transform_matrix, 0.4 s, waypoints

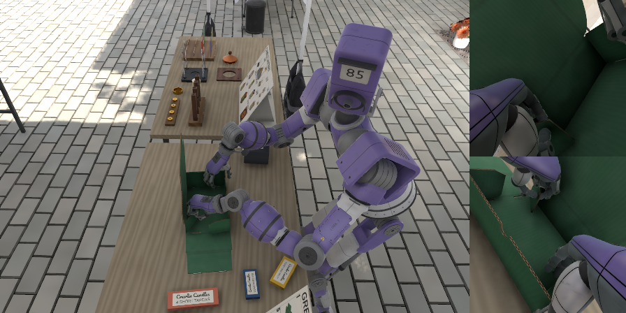R 468 -162 51, -18 -7 -98, 91 36 -19, 62, tips 15 9 125, 21 86 126, 4 87 126, -12 81 122. L 592 1 43, 41 -1 -91, -79 50 -36, 0, tips 15 -40 105, 19 -53 108, 7 -46 61, -10 -43 56. Base. Camera 574 856 1108, -12 -73 -67, -99 14 1
right matrix: -0.369 0.912 -0.179 0.468 0.930 0.361 -0.075 -0.162 -0.003 -0.194 -0.981 0.051; gripper: 0.062; thumb: 0.015 0.009 0.125; index: 0.021 0.086 0.126; middle: 0.004 0.087 0.126; ring: -0.012 0.081 0.122
left matrix: -0.458 -0.788 0.411 0.592 -0.867 0.497 -0.014 0.001 -0.194 -0.363 -0.912 0.043; gripper: 0.000; thumb: 0.015 -0.040 0.105; index: 0.019 -0.053 0.108; middle: 0.007 -0.046 0.061; ring: -0.010 -0.043 0.056
base: 0.000 0.000 0.000

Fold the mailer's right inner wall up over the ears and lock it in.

right matrix: -0.537 0.841 -0.069 0.471 0.844 0.535 -0.045 -0.173 -0.001 -0.082 -0.997 0.044; gripper: 0.076; thumb: 0.015 0.000 0.124; index: 0.021 0.094 0.125; middle: 0.004 0.093 0.124; ring: -0.013 0.096 0.121
left matrix: -0.462 -0.792 0.398 0.592 -0.867 0.497 -0.018 0.000 -0.184 -0.353 -0.917 0.033; thumb: 0.020 -0.056 0.095; index: 0.022 -0.038 0.097; middle: 0.007 -0.045 0.063; ring: -0.010 -0.042 0.057
